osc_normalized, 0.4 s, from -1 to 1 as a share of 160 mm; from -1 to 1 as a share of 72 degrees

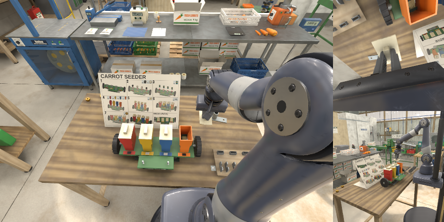R 436 -4 201, 17 -2 -99, 9 100 -1, 13. Base. Camera 18 156 716, 65 2 -76, 4 -100 0

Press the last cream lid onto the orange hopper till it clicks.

[-0.339, 0.397, 0.150, -0.002, 0.000, 0.049, 1.00, 0.000, 0.000, 0.000]
